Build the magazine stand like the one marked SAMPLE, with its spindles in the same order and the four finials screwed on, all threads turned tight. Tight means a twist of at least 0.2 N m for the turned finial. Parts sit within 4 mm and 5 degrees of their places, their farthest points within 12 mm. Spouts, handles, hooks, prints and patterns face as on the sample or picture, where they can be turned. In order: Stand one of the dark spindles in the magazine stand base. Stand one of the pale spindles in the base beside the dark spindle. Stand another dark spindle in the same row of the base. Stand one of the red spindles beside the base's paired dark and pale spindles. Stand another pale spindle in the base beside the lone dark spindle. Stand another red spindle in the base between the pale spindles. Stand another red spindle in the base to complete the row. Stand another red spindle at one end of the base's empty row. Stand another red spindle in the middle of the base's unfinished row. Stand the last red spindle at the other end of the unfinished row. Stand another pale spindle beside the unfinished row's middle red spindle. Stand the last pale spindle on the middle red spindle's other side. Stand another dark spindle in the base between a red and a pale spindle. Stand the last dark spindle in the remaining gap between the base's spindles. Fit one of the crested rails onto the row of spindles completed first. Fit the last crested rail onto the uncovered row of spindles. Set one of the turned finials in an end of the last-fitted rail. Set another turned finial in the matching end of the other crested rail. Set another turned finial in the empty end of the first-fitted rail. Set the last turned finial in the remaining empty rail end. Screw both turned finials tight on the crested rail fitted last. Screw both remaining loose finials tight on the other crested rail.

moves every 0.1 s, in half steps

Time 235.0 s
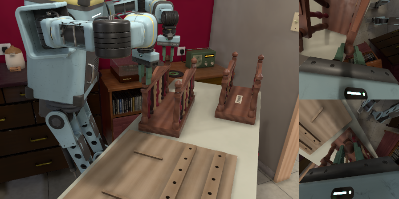C525 R495594487500600500439500579028e476535413 L524594572500600501406500534028e489526640

R500508500498616498500e503496504 L503504504502612500500
R500508500498616498500e502498502 L503504504502612500500
R500508500500616498500e500502498 L503504504500614498500
R500508500500616498500e500502500 L503504504500614498500
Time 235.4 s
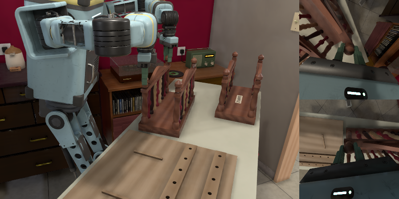C525 R495594487500600500518500598028e476534413 L524595572500600501462499593028e489527640

R500508500500616500500e500502500 L503504504502614498500
R500508500500616500500e502502502 L503506504502614498500
R500508500500616500500e502502502 L503506504500614500500
R500508500500618500500e500502500 L502506502502614500500
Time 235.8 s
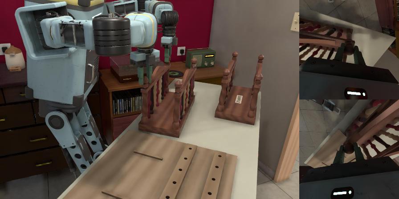C525 R495594487500600500585500553028e476533413 L524595572500600501543499590028e490529641

R500508500500616500500e500502500 L502506502502612500500
R500510500500590500510e500502500 L502506502500588500510
R502510500500548500509 L502506502500544500509
R502506502
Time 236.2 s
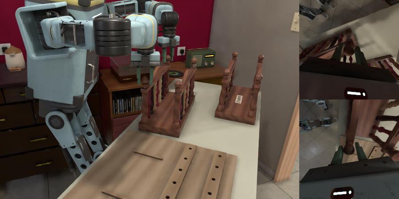C525 R495595487499600500600501504037e476534413 L524595573500600501581500558038e490530641

hold
hold
L500500500
L500500500500500500500
hold
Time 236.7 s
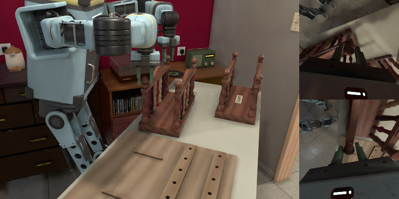C525 R495595487500600500600500503037e476533413 L524595573500600501582500558037e490530641

L500502500
hold
hold
L500502500
hold
L500502500
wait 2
R500500500500454500500 L500500500500454500500
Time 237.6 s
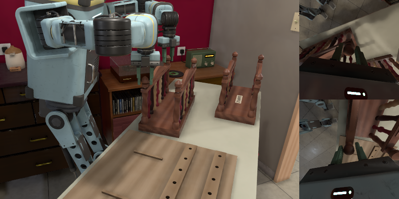C525 R495595487500600500600500503037e476533413 L524595573500600501582499558037e490530641

R500500500500406500500 L500500500500408500500e500494498
R500500498500388500500 L500500500500388500500
R500500498500386500500 L500500500500386500500e500492498
R500500500500386502500 L500500500500386500500
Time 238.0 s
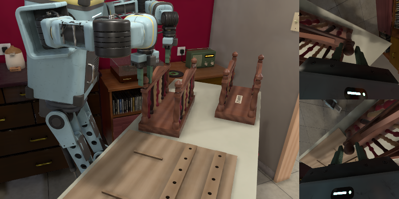C525 R495595487500600500563500578037e476534413 L524595573500600501510499599037e489529641

R500500500500386502500e500498500 L500498500500388500500e500492498
R500500500500386500500 L500500500500386500500
R500500500502386500500 L500500500500386500500e500492498
R500500500500388500500 L500502500500386500500
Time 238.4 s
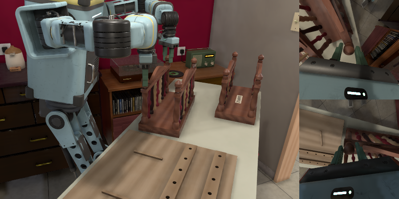C525 R495595487500600500484500599037e476535413 L524595573500600501433499574037e489528640

R500498500500388500500 L500500500500386500500e500490498
R500500500500386500500 L500500500498386500500
R500500500500386500500e500498500 L500498500498388500500
R500500500500386500500 L500500500500388500500
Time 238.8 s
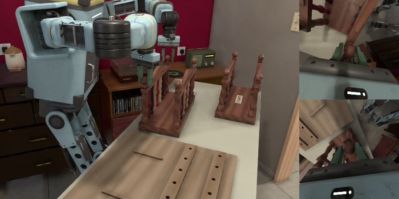C525 R495595487500600500416500555037e476535413 L525595573500600501400500500037e489526640

R500498500500386500500 L500500500500386500500e501488496
R500500500500386500500 L500500500500386500500
R500500500500386500500e500498500 L500498500500386500500
R500500500500386500500 L500498500500386500500
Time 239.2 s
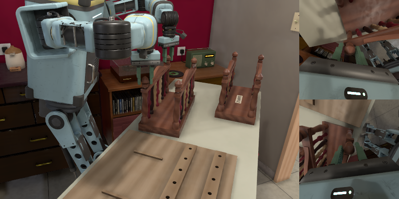C525 R495595487500600500403500474037e476535413 L525595573500600501433501426037e489524640

R500498500500388500500 L500500500500386500500e499488496
R500500500500388502500 L500502500498386500500
R500500500500386500500e500498500 L500498500498388500500e497486496
R500500500500386500500 L500498500500386500500
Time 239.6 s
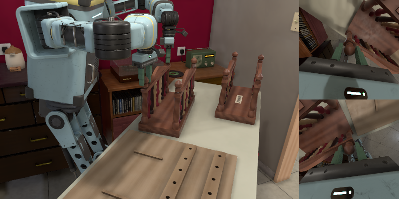C525 R495595487500600500455500411037e476535413 L525595573500600501510501401037e489522639

R500498500500386500500 L500498500500386500500
R500500500500386500500 L500500500500386500500e499490496
R500500500500386500500 L500500500500386500500
R500500500500386500500e500496500 L500500498500386500500e499486494
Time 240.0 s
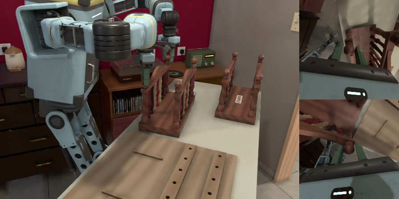C525 R495594487500600500536500407037e476536413 L525595573500600501581501442037e489520638

R500500500500388500500 L500502498498388500500
R500498500500388500500 L500498500500388500500e497484496
R500498500500394500463 L498500502500394500463
R500500500500432500500 L500500500500432500500
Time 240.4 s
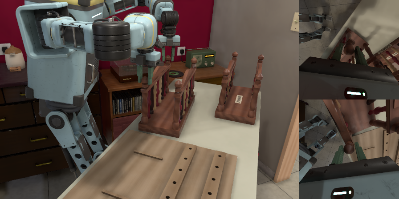C525 R495594487500600501591500459029e476536413 L524595573500600501599500515030e489517637

L500500500
R500502500500496500500 L502500500500496500500
hold
hold
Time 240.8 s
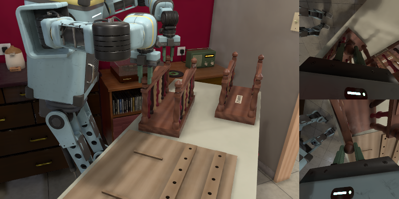C525 R495594487500600501593500463028e476536413 L524595573500600501598500520028e489517637

R500502500500548500500 L502500500500548500500
R500502500500594500500e500494500 L502500500500594500500e501508504
R500502500500612500500 L500500500500612500500
R500502500500614500500 L500500500500614500500
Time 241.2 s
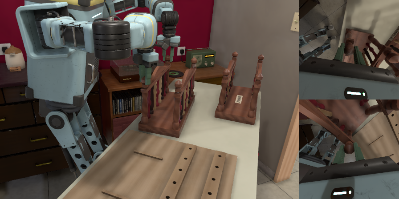C525 R495594487500600500552500415028e476535413 L525595573500600501590500457028e489518638

R500502500500614500500 L500500500500614500500e501510504
R500502500500614500500 L500500500500614500500
R500504500500616500500e500496502 L500502500500614500500
R500504500500616500500 L500502500500614500500
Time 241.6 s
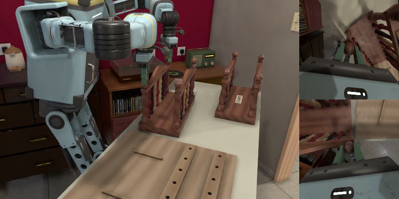C525 R495594487500600500471500404028e476535413 L525595572500600501528501404028e489521639

R500504500500614500500 L498502502500614500500e500508502
R500504500500614500500 L498502502500612500500
R500504500500614500500e500498500 L498502502502612500500
R500504500500614500500 L498502502502614500500
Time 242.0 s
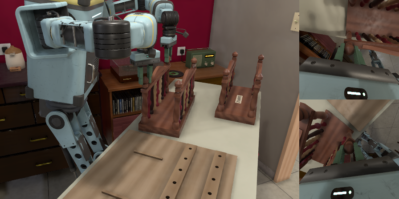C525 R495594487500600500410500457028e476535413 L525595572500600501448501415028e489523639

R500504500500614500500 L499502504500614500500e499508504
R500504500500614500500 L499502504500614500500
R500504500500614500500e500498500 L501502504502614500500
R500506500500616500500 L501502504502614500500
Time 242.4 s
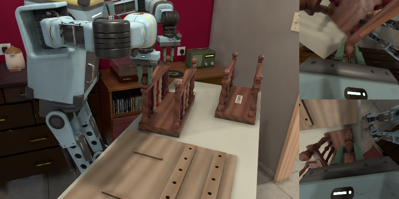C525 R495594487500600500404500528028e476535413 L524595572500600501404500472028e489525639

R500506500500616500500 L501502504502614498500e499504504
R500506500500614500500 L501504506502614498500
R502506500500614500500e500498500 L501504506502614498500
R502506500500614500500 L503504505502612500500
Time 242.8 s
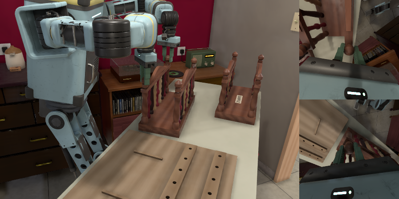C525 R495594487500600500467500594028e476534413 L524595572500600501421499561028e489527640

R502506500500614500500 L503504505502612500500e500504502
R502506500500614500500 L503504504500614498500
R502506500500614500500e500498500 L503504504500614498500e498504502
R502506500500614500500 L503504504502614498500
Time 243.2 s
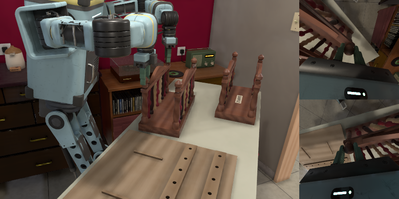C525 R495594487500600500548500588028e476534413 L524595572500600501493499600028e490528640

R502508500500616500500 L505504503502614498500
R502508500500616500500e500500500 L505504503500612500500e500506502
R502508500500614500500e500498500 L505504503500612500500
R502508500500606500510 L504504501502606500510
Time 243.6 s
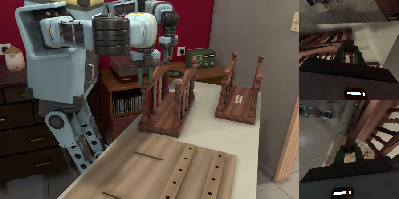C525 R495594487500600500594500533028e476533413 L524595572500600501561500579028e490529641

R502508500500568500509 L504504501502568500509
R502506500500526500500 L502504500500526500500
hold
hold
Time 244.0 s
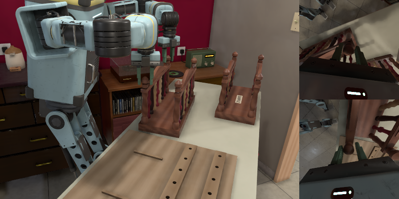C525 R495595487500600500600500504037e476534413 L525595573500600501582499557037e490530641

hold
R500502500
hold
hold
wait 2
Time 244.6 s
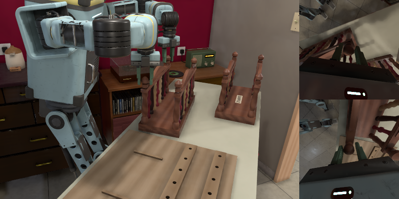C525 R495595487500600501600500504037e476534413 L525596573500600501582499558037e490530641

L500500500
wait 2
R500500500500454500500 L500498500500454500500
R500500500500408500500e500498500 L500498500500408500500e498492500
R500500500500388500500 L500500500500388500500
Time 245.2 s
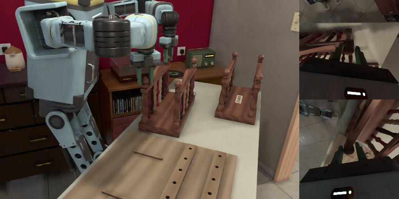C525 R495595487500600500589500545037e476534413 L525595573500600501550499586037e490530641

R500498500500386500500 L500500500500386500500e498490500
R500500500500386500500 L500502500498386500500
R500500500500388500500 L500498500500386498500
R500500500500388500500e500498500 L498500500500386500500e500492498
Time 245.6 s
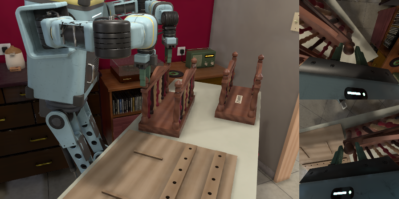C525 R495595487499600500526500596037e476535413 L524595573500600501469499595037e489529641

R500500500500386500500 L500498500500388500500
R500500500500386500500 L500500500500388500500
R500500500500386500500 L500502500500386500500e500492498
R500498500500386500500 L500500500500386500500
